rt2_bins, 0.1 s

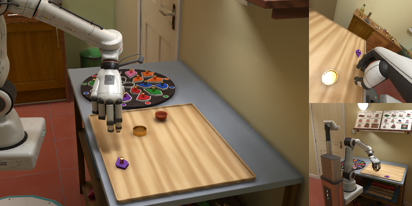R 486 -90 76, 0 2 -100, -5 -100 -2, 33, tips 22 39 177, 34 94 178, 8 94 178, -14 57 93, -30 56 84. Base. Camera 508 -1400 789, 8 90 -43, 100 -8 2

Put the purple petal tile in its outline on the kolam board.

0 130 108 128 128 128 127 193 128 128 128 128 128 128 128 128 128 128 128 128 128 128 128 128 128 128
